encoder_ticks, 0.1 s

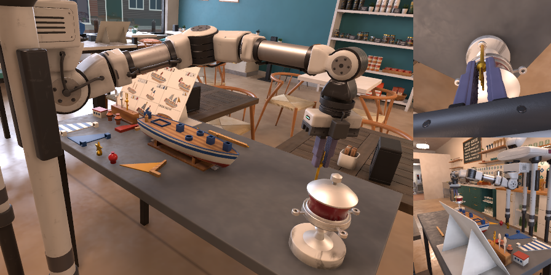R joints 18 105 94 76 75 90 -137, 573 -500 196, 0 1 -100, 69 -72 0, 12. Torso joints 639. Base. Camera -87 -639 502, 75 53 -40, 60 -79 8
2250,3242,3114,2916,2897,3076,484,12,639,0,0,2048

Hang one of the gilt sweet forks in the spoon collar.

2248,3226,3127,2926,2909,3057,479,0,639,0,0,2048
